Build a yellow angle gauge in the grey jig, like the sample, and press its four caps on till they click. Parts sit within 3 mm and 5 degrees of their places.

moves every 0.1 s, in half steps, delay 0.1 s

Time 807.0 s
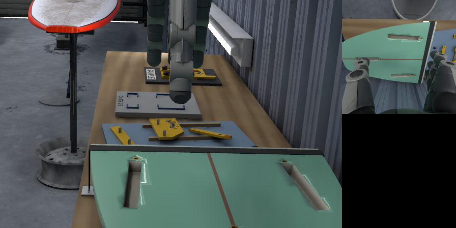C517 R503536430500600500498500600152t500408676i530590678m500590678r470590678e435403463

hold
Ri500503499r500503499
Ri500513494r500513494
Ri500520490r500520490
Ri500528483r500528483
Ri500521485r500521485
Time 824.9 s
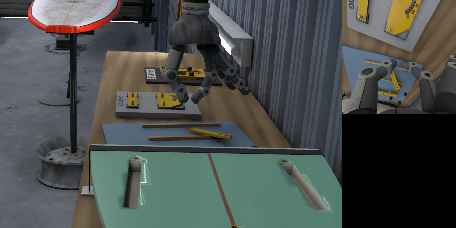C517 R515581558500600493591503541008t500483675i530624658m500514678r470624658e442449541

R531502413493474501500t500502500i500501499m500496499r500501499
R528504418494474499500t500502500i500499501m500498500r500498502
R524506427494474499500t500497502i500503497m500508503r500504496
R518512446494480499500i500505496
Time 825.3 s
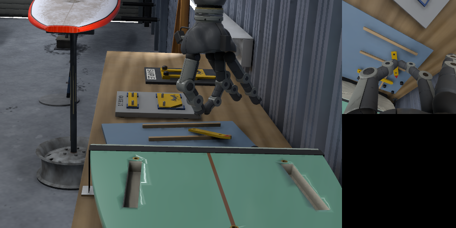C517 R522582537501599488579506561000t500486675i530618663m500508676r470621660e451445532

R513514466496486498500
R505510485i500508493m500502501
R501502494498498499500i500505496
R498500499i500503497
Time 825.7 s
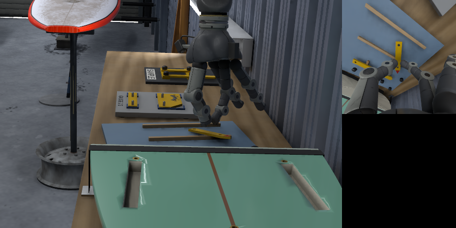C517 R524584532503599487575507566005t500485676i530623659m500513678r470625657e453446530

hold
R500502500
R499510502
R498518504498502499500
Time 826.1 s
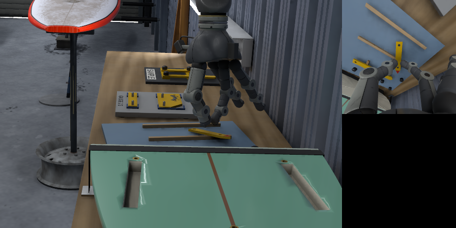C517 R524585532503599486574507566005t500485676i530625657m500513678r470625657e452446531

R499518502
R501514498t500504500m500496500e499512508
R501508498m500495500
R500504500t500505500m500495500
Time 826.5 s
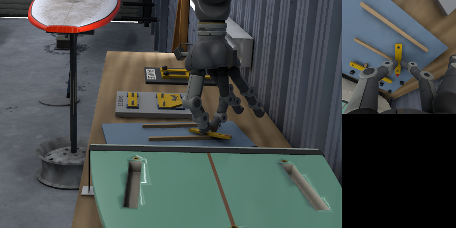C517 R524588532503599485575507566002t500486676i530625657m500512678r470625657e453449533

R500502500t500502500m500498500
R500504500t500503499i500498502m500495498r500498502
Rt500506498i500493506m500490496r500494505
Rt500507497i500493506m500489495r500493506
Ri500492506r500492506
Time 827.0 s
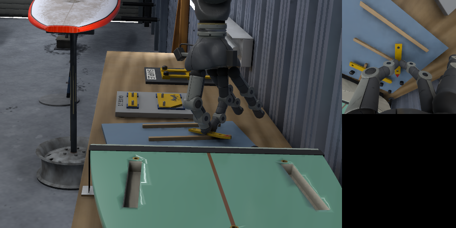C517 R524588532503599485575507566000t500489675i530623659m500509678r470623658e453450533

Ri500492506r500492506
R500502500i500492506r500492506
R500490500500498500500i500492505r500492505
R497474503500496500500i500492505r500492505
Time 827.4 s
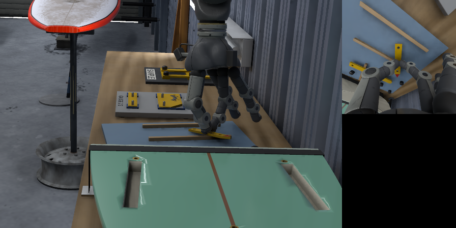C517 R524588532503599485575507566000t500489675i530613667m500508678r470613666e453450533

R487466518503488499500i500492505r500492505
R478468538504480500500i500492505r500492505
R471478555504474502500i500492504r500492504
R464488565503470503500i500495502r500493504
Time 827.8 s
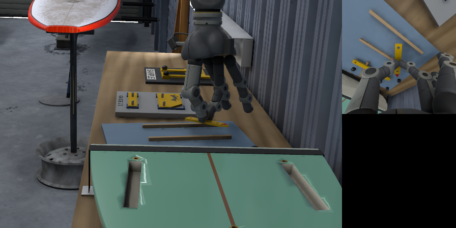C517 R521582537505599487569506572000t500489675i530603673m500508678r470603672e449444532

R457496575503470503500i500497501r500494503
R455498581505470502500i500496501
R454500582505468502500
R453500584505468504500i500498501e476500520
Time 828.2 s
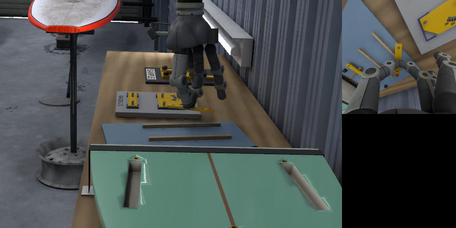C517 R512581553505599491550505587000t500489675i530596675m500508678r470596676e444441534

R455498585505470504500
R455500585505470504500
R455502581505468504500
R455500581505468504500
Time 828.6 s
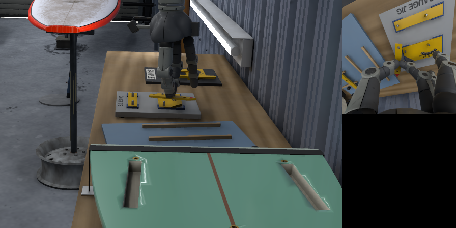C517 R502581572504600496527503596000t500489675i530595676m500508678r470595676e440442538

R459502576505470504500
R462506569503472503500
R473512549503476503500
R483516532503484503500
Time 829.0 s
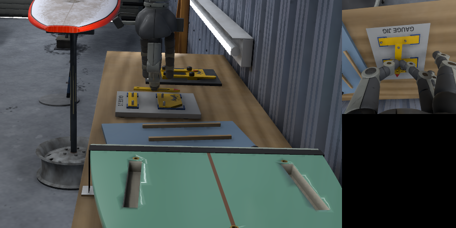C517 R493581589502600499504501600000t500489675i530595676m500508678r470595676e437445542

R494510513502492501500
hold
hold
hold
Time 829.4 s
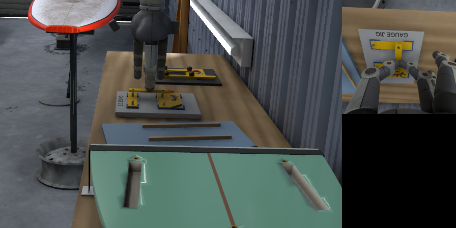C517 R490584594501600500495500600000t500489675i530595676m500508678r470595676e438447543

R500500500
hold
hold
R501502498499498502500
R501504498
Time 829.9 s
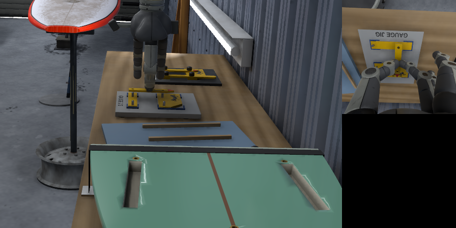C517 R490584594500600500495500600000t500489675i530595676m500508678r470595676e438448543

R501504498
R500504500
R498506499
R500508500
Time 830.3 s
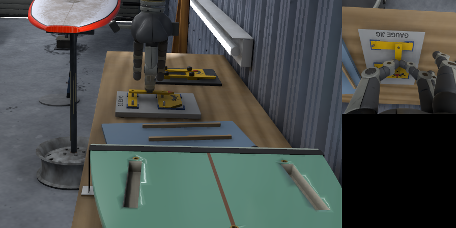C517 R490585593500600499495501600000t500489675i530595676m500508678r470595676e439448543

R500508500
R500508500
R500510500
R500508500
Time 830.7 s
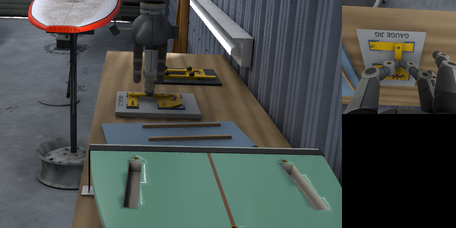C517 R490587593500600499495501600000t500489675i530595676m500508678r470595676e439449543

hold
hold
Rt500504498i500503499m500492496r500502499
Rt500500499i500514492m500498498r500514492
Rt500494500i500524486m500506500r500522487
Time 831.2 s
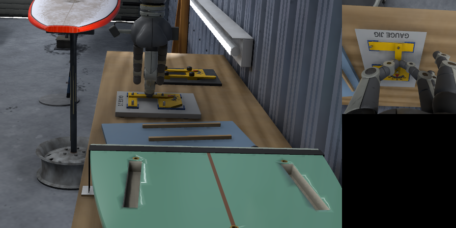C517 R490587593500600500495500600000t500489675i530597676m500508677r470596676e439450544

R498500499t500492501i500521486m500508501r500521486
Rt500492501i500515488r500516489
R500500500t500493501i500506495r500510492
Rt500497500i500505496r500506495
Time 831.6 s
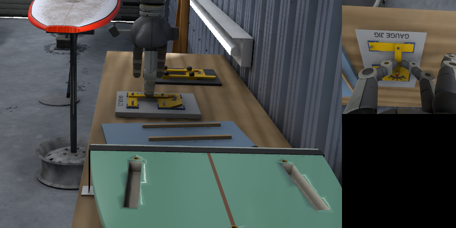C517 R490587593500600499495501600010t500482676i530617663m500515678r470621660e439450544

Ri500505496
Rt500501500i500504496
hold
Ri500503497
hold
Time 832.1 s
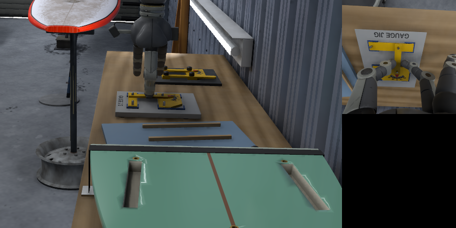C517 R490587593500600500495500600012t500481676i530621660m500516678r470624657e439450544

Ri500503497
R502490496t500502499i500503497m500496498
R501476492t500511496i500501499m500483493r500496504
R506470476t500504499i500504496m500494498r500499500e495472487
R512476453500498500500t500512495i500502498m500483492r500496504e502466477
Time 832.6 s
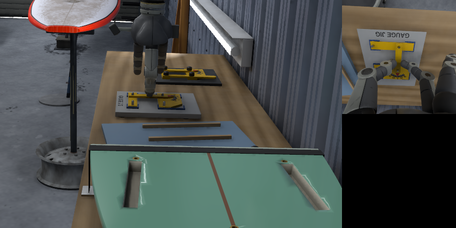C517 R490585593500600500495500600004t500484675i530620661m500511676r470624657e439448543

R519486429500496500500t500497502i500505495m500506503r500501499e515464467
R523492414500496500500t500499501i500503497m500503502r500501499e523464460
R528496405500496500500t500497502i500506495m500505503r500504496e526468457
R527498402500496500500i500505496m500504502e529472456
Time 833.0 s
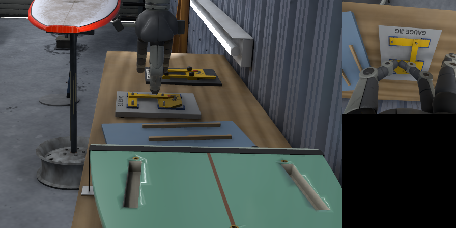C517 R495581576500600500492500600001t500486675i530618663m500510676r470622659e443438533

R527500400499496502500t500499501e530474452
R528500399499496502500i500503497e531478450
R528500399500496500500
R528498399498496499500
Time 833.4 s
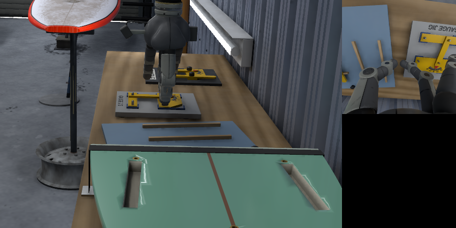C517 R500581556500600500489500599005t500484676i530623658m500513678r470625657e448434525

R526500398498496499500
R527500400500496500500
R527500400499496502500
R528500399499496502500
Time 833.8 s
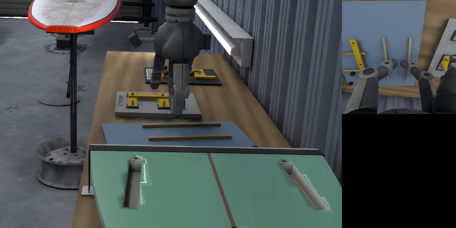C517 R506581534500600500485500599005t500484676i530624657m500513678r470625657e455430512

R526502404500496500500e523496449
R524504408498496499500
R520508426498496499500
R514516449
